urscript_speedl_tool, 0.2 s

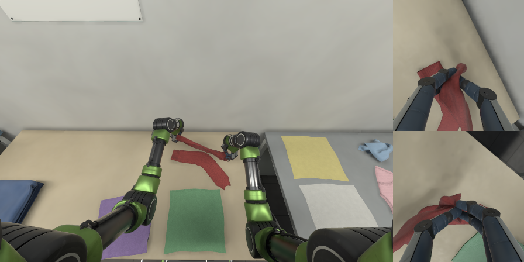R 171 772 441, 0 100 1, 61 0 -79, 0, tips 0 -3 141, 12 4 144, -12 6 145. L -106 772 569, 0 98 18, 62 -14 77, 0, tips 0 -1 144, 12 -11 150, -12 -21 144. Base. Head 0 52. Camera 1661, 0 78 62, 100 0 0

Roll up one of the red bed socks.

speedl(in_tool([-0.038, 0.020, 0.037, 0.00, 0.00, 0.00]), a=5) # right
rq_move(255) # right
set_thumb([0.000, 0.000, 0.000]) # right
set_index([0.000, 0.000, 0.000]) # right
set_middle([0.000, 0.000, 0.000]) # right
speedl(in_tool([-0.016, -0.045, 0.030, 0.00, 0.00, 0.00]), a=5) # left
rq_move(255) # left
set_thumb([0.000, 0.000, 0.000]) # left
set_index([0.000, 0.000, 0.000]) # left
set_middle([0.000, 0.000, 0.000]) # left
set_base([0.000, 0.000, 0.00])
set_head([0.00, 0.00])
